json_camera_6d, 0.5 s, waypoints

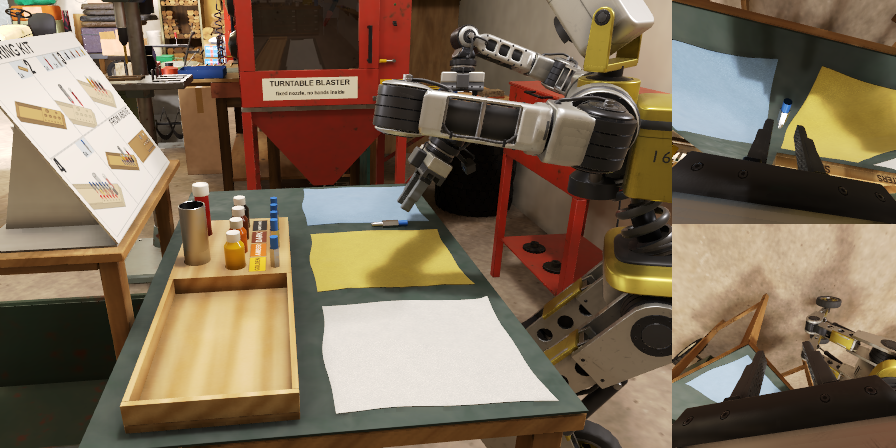R 334 -284 1469, -2 98 17, 99 5 -16, 51. L 149 -47 1169, -52 81 28, 8 37 -93, 30. Base. Camera 453, -1 -93 -37
{"right": {"position": [0.334, -0.284, 1.469], "rotation": [0.168, -0.168, 0.971, 0.985, 0.053, -0.161], "gripper": 0.051}, "left": {"position": [0.149, -0.047, 1.169], "rotation": [0.853, 0.455, 0.255, 0.078, 0.372, -0.925], "gripper": 0.030}, "base": [0.000, 0.000, 0.000]}

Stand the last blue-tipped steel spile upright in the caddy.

{"right": {"position": [0.334, -0.284, 1.469], "rotation": [0.168, -0.168, 0.971, 0.985, 0.053, -0.161], "gripper": 0.051}, "left": {"position": [0.142, -0.036, 1.173], "rotation": [0.852, 0.454, 0.260, 0.084, 0.371, -0.925], "gripper": 0.030}, "base": [0.000, 0.000, 0.000]}
